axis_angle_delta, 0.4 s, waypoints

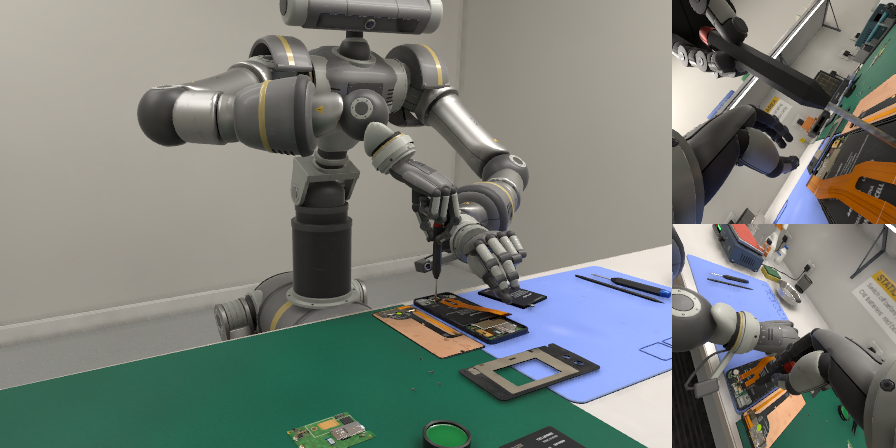R 674 -143 111, 6 5 -100, 83 55 8, 3, tips 14 32 104, 21 47 106, 5 47 105, -9 36 48, -18 34 44. L 780 -107 55, 82 -10 -57, -48 43 -76, 19, tips 13 -24 104, 20 -55 105, 6 -55 105, -8 -34 56, -18 -32 50. Camera 1250 -619 298, -86 46 -23, 48 88 0

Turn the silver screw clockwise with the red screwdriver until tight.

right position: 0.0 0.0 0.0; rotation: 0.01 0.01 1.00 1.2; gripper: 0.0; thumb: 0.0 0.5 -0.2; index: -0.1 -0.5 -0.1; middle: 0.0 -0.3 -0.1; ring: 0.0 0.0 0.0; little: 0.0 0.0 0.0
left position: 0.0 0.0 0.0; gripper: 1.9; thumb: 0.0 0.1 0.0; index: 0.1 0.0 0.0; middle: 0.0 0.0 0.0; ring: 0.0 0.0 0.0; little: 0.0 0.0 0.0
